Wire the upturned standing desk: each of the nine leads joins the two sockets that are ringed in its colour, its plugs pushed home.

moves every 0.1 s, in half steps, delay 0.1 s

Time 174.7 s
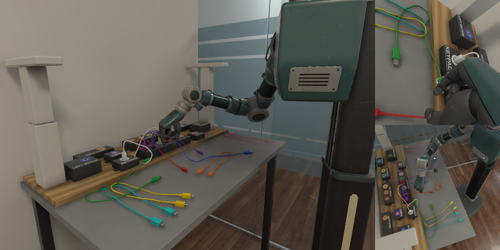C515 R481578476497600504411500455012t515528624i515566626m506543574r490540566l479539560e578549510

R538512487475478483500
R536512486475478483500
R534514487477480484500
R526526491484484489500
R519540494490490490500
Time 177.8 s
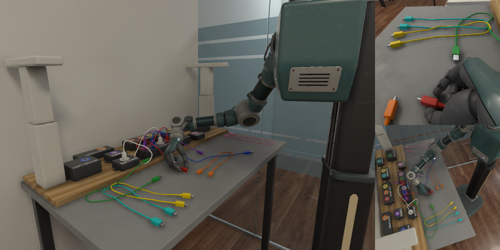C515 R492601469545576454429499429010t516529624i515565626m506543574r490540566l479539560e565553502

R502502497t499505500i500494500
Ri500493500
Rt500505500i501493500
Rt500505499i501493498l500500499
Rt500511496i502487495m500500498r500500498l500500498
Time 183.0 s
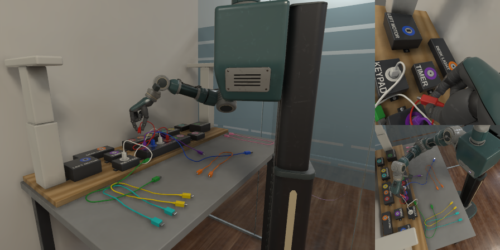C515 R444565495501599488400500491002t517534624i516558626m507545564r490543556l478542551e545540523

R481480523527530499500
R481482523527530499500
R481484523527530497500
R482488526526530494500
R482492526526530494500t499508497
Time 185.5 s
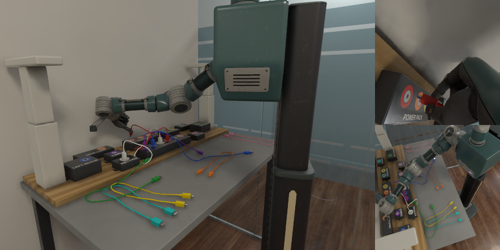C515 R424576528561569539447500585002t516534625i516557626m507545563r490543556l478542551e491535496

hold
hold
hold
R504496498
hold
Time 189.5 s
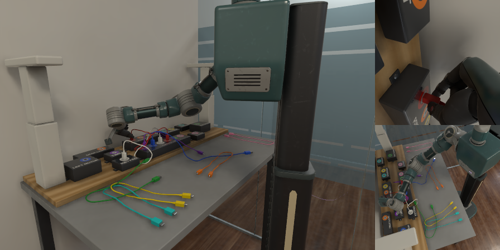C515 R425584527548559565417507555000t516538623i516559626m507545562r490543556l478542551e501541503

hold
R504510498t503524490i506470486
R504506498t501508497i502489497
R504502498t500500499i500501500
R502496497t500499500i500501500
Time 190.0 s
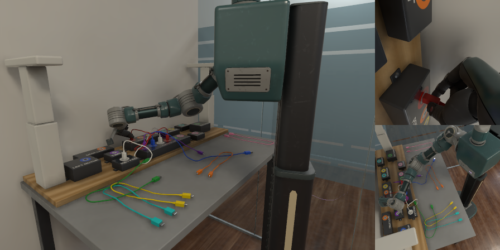C515 R425584527548559565416508554000t516537623i515560626m507545562r490543556l478542551e502541503

R500484493t500499500i500501500
R495466487t500498500i500501499
R488438479t500495500i500505499m500500502r500499501l500499501
R482416470499498502500t500494501i500505499r500500503
R487414474498496503500i500503500m500500505r500498506l501498505
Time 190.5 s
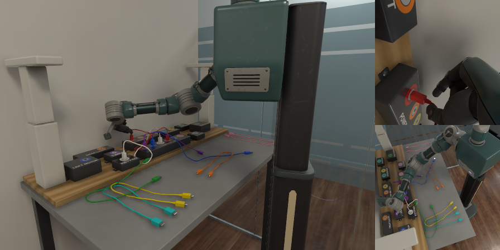C515 R424578525548559565416509554005t516533623i515563626m507545563r490543556l478541551e501539504

R494426484494494505500t500497501m500497506r500499503l501499504
R509454501487488508500m500499507r500497504e522486535
R521476515482482512500r500498503l500500502e548492550
R533490518479480512500m499501504r500499503
R538494519478478514500r500500502l500500502
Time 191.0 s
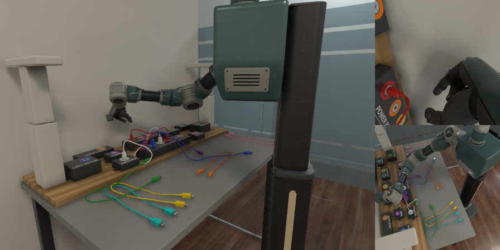C515 R424563524536569563410507543012t515528624i515566626m507543572r490539563l478540556e504535511

R540496516476478513500
R542498512476478513500r500501502l500500502
R546496508475476512500
R550496505476476510500
R552496502474478509500
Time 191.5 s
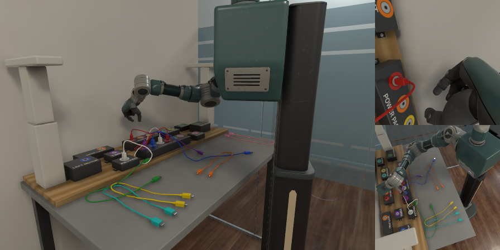C515 R433563527517583554403504524012t515528624i516566626m506543574r490540566l478540559e525534524

R555498502474478506500
R559496499474476506500
R563496497474476506500
R569496495472478505500
R572498494473478503500
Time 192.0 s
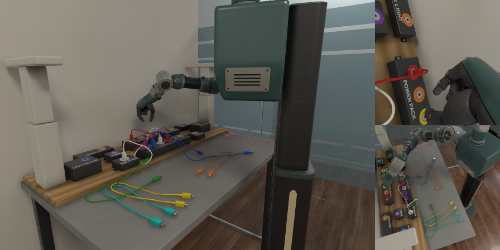C515 R449562526500594533400500500012t515528624i516566626m506543574r490540566l478540559e550524533

R576498492474476502500
R579498492473476501500
R579496492474478499500
R578496493477478498500e527332499
R573498493478480497500e517368490
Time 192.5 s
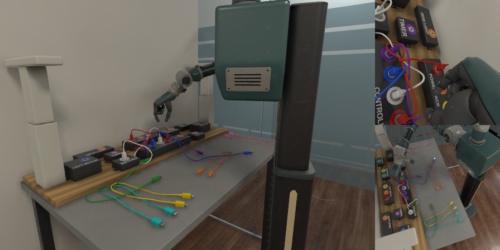C515 R469562523495599510402497480012t515528624i516566626m506543574r490540566l478540559e570492539

R569498499480484498500e519416484
R566500500482486497500e536460484
R573502497481484496500e546484483
R586500492477480494500e548490480
R597504494476478493500
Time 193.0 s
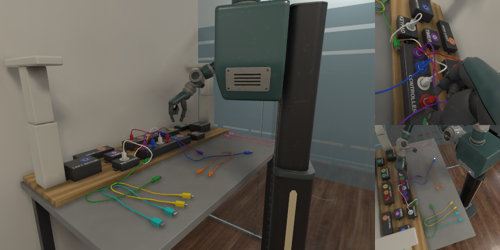C515 R488562522497600492406495466012t515528624i516566626m506543574r490540566l478540559e577471535

R603514496476478493500
R600534496476478493500
R582564498480482494500
R554586499487488494500
R527598497495494497500
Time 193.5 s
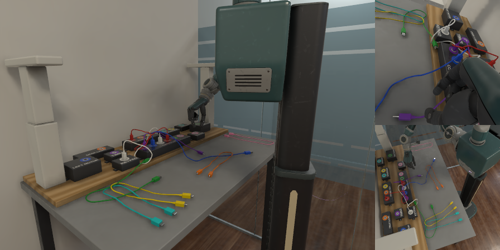C515 R512572521505596473412491452012t515528624i516566626m506543574r490540566l478540559e585471532

R508590496
R502566497
R501536498
R501514498
hold
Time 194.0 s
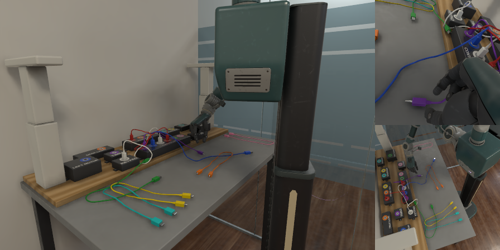C515 R513589521506596472413491451012t515528624i516566626m506543574r490540566l478540559e579482536

hold
R496508492492490490500
R489518488484480481500
R485524487482476477500
R486524488483476476500
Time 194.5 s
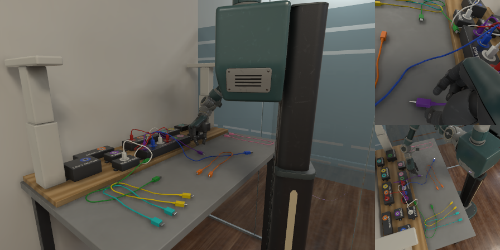C515 R513592520517593466417494444012t515528624i516566626m506543574r490540566l478540559e575487537

R489522485483476476500
R489522485483474476500
R491524489483474476500
R493524493482478477500
R498518496489486485500
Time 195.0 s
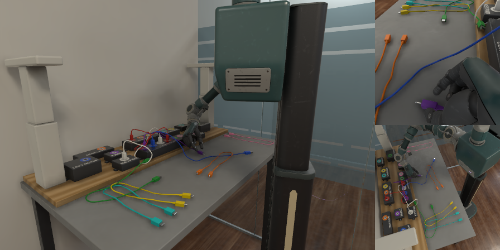C515 R511598517544580459432500427012t515528624i516566626m506543574r490540566l478540559e561503539

R501514498
hold
R496504502
hold
hold
hold
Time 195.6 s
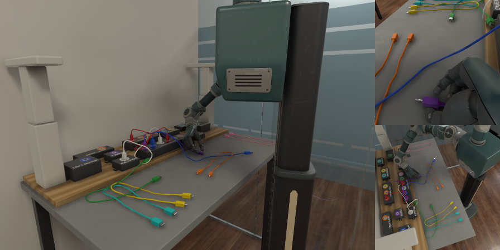C515 R511600516548578459435500424012t515528624i516566626m506543574r490540566l478540559e557508539

Rt500501500i500498500
Rt500510497i501489497m500500499r500500499
Rt500502500i500497500m500500501r500499500
Rt500506498i500493498m500501500r500500499
Rt502517494i503483493m500500498r500500497l501500498
Rt500499500i500499500m500500501r500501500l501499500
Rt500498501i500501501m500500499r500500499l501500500
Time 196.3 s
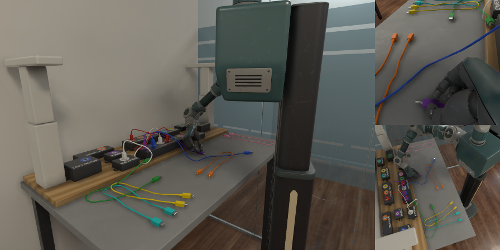C515 R511600516548578459435500424000t516539622i517554622m506544573r490540565l478540559e557508539

Rt499499501i499500501m500500498r500500499l500500499
R494506501t499503500i500496499m500500497r500500497l500500498
R494510501t500505499i501495499m500500497r500500497l500500498
R496514502t500507498i501494498m500500497r500500497l500500498
Rt499504499i500497499m500500497r500500497l501501498
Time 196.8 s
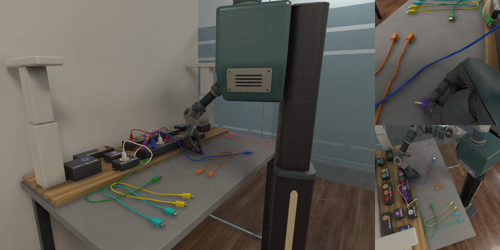C515 R511600516548578459435500424000t517538623i517553624m506544570r490540562l479539556e556508539

R496512502t498501500i499499500m500500497r500500497l501501498
Rt498499501i500501501m500500497r500501498l500501498
R496512502498500496500t498498501i500502501m500500499
R497508501500496500500t498496501i499503501m500500501r499501501l500500501
R499498497504488505500i499504501m500500503r499500502
R502498497509482508500t497495501i498506501m500500503r500500503l500499502
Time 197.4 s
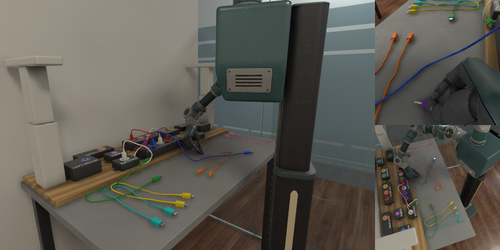C515 R511600516547578460435499424000t518539623i517553624m506544567r490541559l479541554e557508539

R501506498509480511500t497497501i499503501m500500503l500499502
R501510498506484509500t498498501r500500502l500499502
R501508498504490505500m500500502r500500502
hold
R501500498l501500501
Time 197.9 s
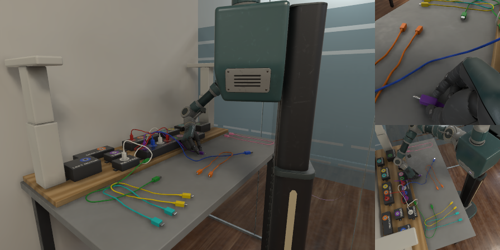C515 R511601517546584471447500415003t515533624i516559625m506544571r490541563l478539557e556508539

Rm500500501
Rr500500501
hold
R501502498
hold
R502502497
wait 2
Rt500505499i501495499
Rt500510497i501490497m500500498r500500498l500500499
Rt501516495i503484494m500500497r500500497l500500498
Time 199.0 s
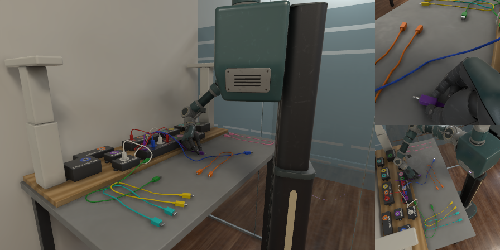C515 R511601517546584471447500415002t516534624i516558625m506544572r490541564l479539558e556508539

Rt501518494i503482493m500500497l500500498
R502494497i503483493m500500497r500500497l501501498
R502482497m500500497l501501498
R499456497m500500497r500500497l500501498
R499428497t501512496i502488496m500500497l500500498
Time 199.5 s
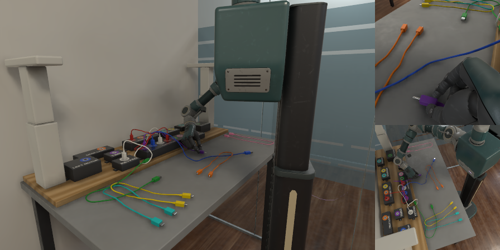C515 R511599517546584471447500415001t515535624i516557625m506544567r490541560l479540554e557507539

R501406498t500508498i501492498m500500497r499501497l500500498
R499394497l500501498
R492390504502504501500m500501498
R482388512504506505500t501510497i502490496r500501499
R468398524506512509500t501512496i502488496
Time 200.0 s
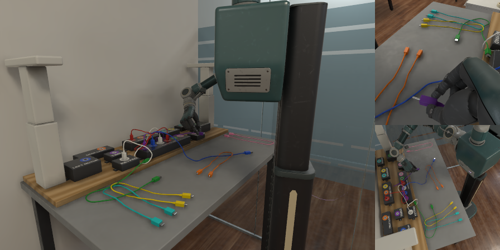C515 R510574518545585472446501416002t515534624i516558626m507545563r490542557l478541552e566495539

R453416536509516516500t501514495i502487495r500501499
R444438542513520519500t501516494i502485494
R440460541515522520500t502517494i503483493
R439474535518522520500t501511497i502488496
R439480531519522518500t501509498i502490497
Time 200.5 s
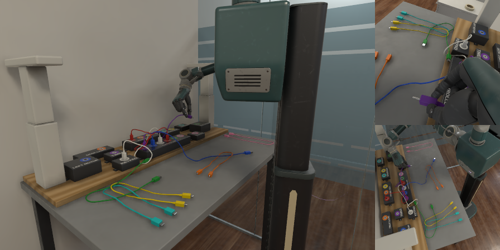C515 R496557528527593475433500426001t515535624i516557625m507545563r490543556l478541551e571489539

R440480527519522518500i502491497
R441482522521522519500i501491497
R441484518521522519500t501508497i501492497
R443486512522522518500t501509497i501491497
R442488506523522516500t502511496i502489496
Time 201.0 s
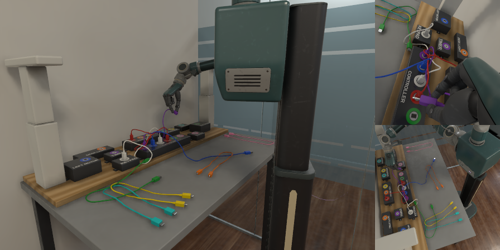C515 R480553535508599489419500441002t515534624i516558626m507545563r490543556l478541551e570489539

R443490502524522514500t501508498i501492498
R443492497524522514500t501509497i501491497
R444492493524522514500t501511497i502489496
R445494488524522512500t501509498i502491497
R444498483525522510500e470510508
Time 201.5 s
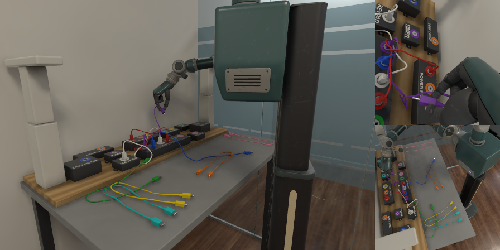C515 R464551537496599509409501458002t515534624i516557626m507545563r490543556l478541551e568490539

R444500478525522510500i501492497
R445498474526522511500i501491497
R447504468526522508500t501508497i500492497
R446504465527522507500i501492497
R447506461527522507500
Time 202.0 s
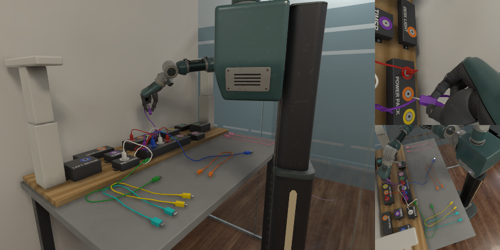C515 R451551532493595530403501475002t515534624i516558626m507545563r490543556l478541551e557495541

R448508456527524507500t501509497i501491497
R448510452528524505500t501511497i501490497
R447510446528522502500t501509498i501491498
R448512442528522502500t502511497i502489496
R449514437528522502500t501509498i501491497e389542457
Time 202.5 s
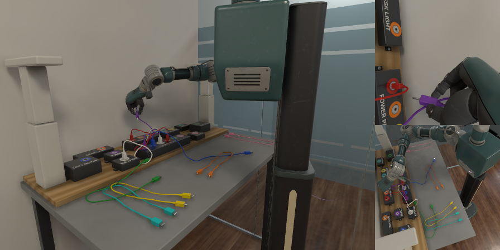C515 R437554522498585552400501495002t515535624i516558626m507545563r490543556l478541551e534507538

R452518432527522499500t501511497i502489496e387540446
R451518427528522498500t501509497i502491497e386540433
R452522422527522497500t501511496i502489496e387534421
R452522418527522497500t501509497i501491497
R457526419525520495500t501508498i501492497
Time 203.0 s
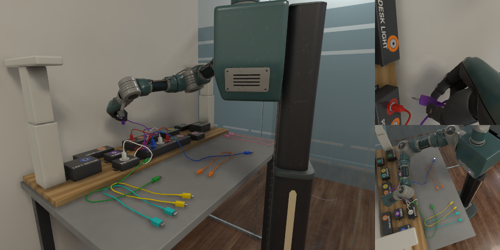C515 R422559504513569571402500517002t516535624i516558626m507545563r490543556l478541551e505517523

R462534422523518494500
R472550439518514495500
R483570461511508498500
R495572482506504499500
R502558494
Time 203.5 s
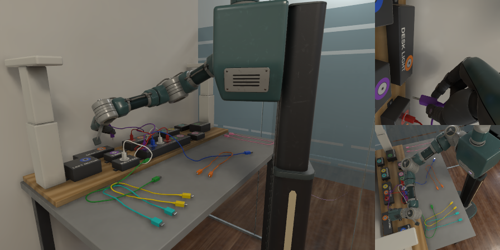C515 R414571490525556579405500530002t516534624i516558625m507545563r490543556l478541551e486526500

R502534497
R501514498
hold
hold
R506510487504500508500
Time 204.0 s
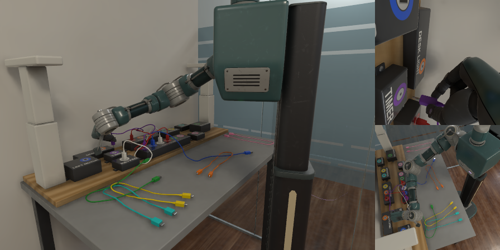C515 R414578490526556579405500531002t516534624i516558625m507545563r490543556l478541551e487530496

R509522480508500513500e499512484
R508524481508498510500t501509497i501491497
R502514494i501492498
R502510501500500500500t501508498
R502506504
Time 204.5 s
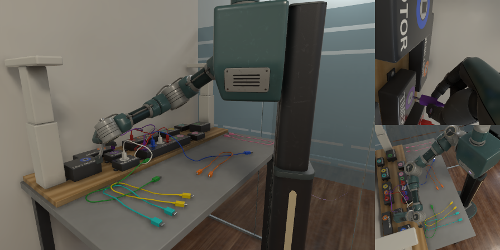C515 R415582487522554581405493530002t516535624i516558626m507545563r490543556l478541551e487532494

R501504506i501491497
R501504506
R501502506
R501502503
R500502500
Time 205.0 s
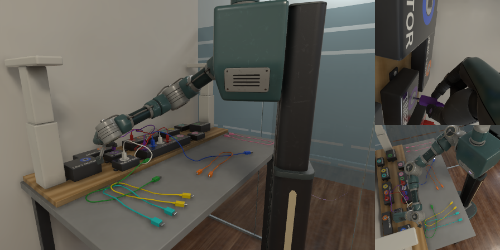C515 R415583489522554581405493530002t515534624i516558626m507545563r490543556l478541551e487532495

R501502496
R505504493
hold
Rt502509497
Rt502511496i502489496
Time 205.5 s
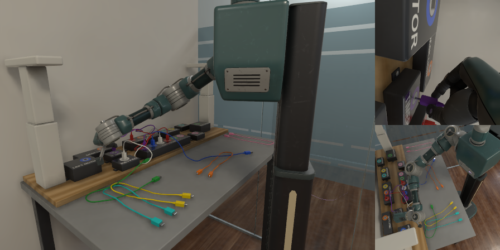C515 R415584489522554581405493530002t515534624i516558626m507545563r490543556l478541551e487533494

Rt502513496i502487495
Rt502514496i502485495
R502502497t503519493i504481492
R506508499500496500500t504530486i506470484m500500501r500500501
R508514498500490500500t505534483i507465480
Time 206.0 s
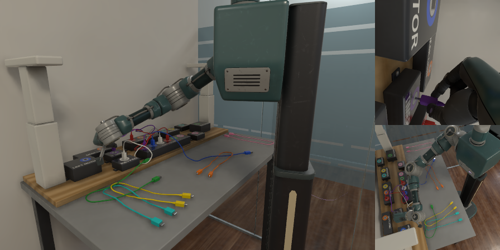C515 R415584488522554581405493530001t515536624i518558626m507545563r490543556l478541551e487533494

R513518499500480500500t505534482i505464479m500500499r500501500
R513516499500472500500m500500499
R514516500501464498500i508465480
R513516502499460497500
R513516502499458497500e533482554
